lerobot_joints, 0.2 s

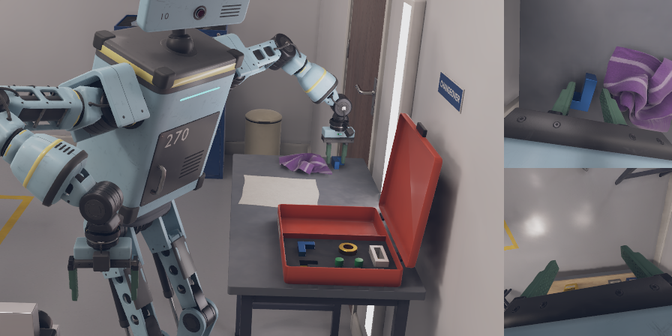R joints 43 107 -54 124 -92 59 -105, 275 -502 117, -1 -1 -100, 78 62 -1, 110. L joints 61 99 -91 71 -62 49 -90, 195 756 28, 0 -1 -100, -78 -63 0, 44. Torso joints 471. Base. Camera 1173 -1378 887, -50 79 -36, 84 54 4
{"right_j1.pos": 43.4, "right_j2.pos": 107.0, "right_j3.pos": -54.0, "right_j4.pos": 124.0, "right_j5.pos": -92.2, "right_j6.pos": 59.3, "right_j7.pos": -105.2, "right_grip.pos": 100, "left_j1.pos": 61.5, "left_j2.pos": 99.1, "left_j3.pos": -91.4, "left_j4.pos": 70.7, "left_j5.pos": -61.7, "left_j6.pos": 49.4, "left_j7.pos": -90.4, "left_grip.pos": 40, "t1.pos": 470.6, "forward.pos": 0.0, "left.pos": 0.0, "turn_left.pos": 0.0}

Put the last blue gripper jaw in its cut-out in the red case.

{"right_j1.pos": 43.4, "right_j2.pos": 107.0, "right_j3.pos": -54.0, "right_j4.pos": 124.0, "right_j5.pos": -92.2, "right_j6.pos": 59.3, "right_j7.pos": -105.2, "right_grip.pos": 100, "left_j1.pos": 61.5, "left_j2.pos": 99.1, "left_j3.pos": -91.4, "left_j4.pos": 70.7, "left_j5.pos": -61.7, "left_j6.pos": 49.4, "left_j7.pos": -90.4, "left_grip.pos": 6, "t1.pos": 470.6, "forward.pos": -0.1, "left.pos": 0.2, "turn_left.pos": 0.0}
